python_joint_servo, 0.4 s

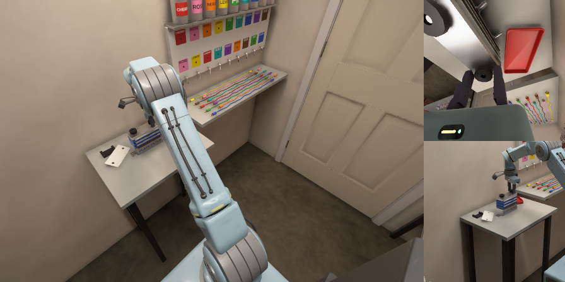R joints 11 46 -6 69 -18 78 70, 670 -149 122, 0 0 -100, 95 -32 0, 38. Torso joints 463. Base. Camera -1 127 634, 52 -50 -69, -70 -72 0
arm.servo_j([0.186, 0.794, -0.100, 1.200, -0.307, 1.357, 1.221])
arm.gripper.move(0.038)
torso.move(0.463)
base.move(0.000, 0.000, 0.000)

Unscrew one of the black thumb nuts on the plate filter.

arm.servo_j([0.080, 0.792, -0.339, 1.246, -0.121, 1.354, 1.981])
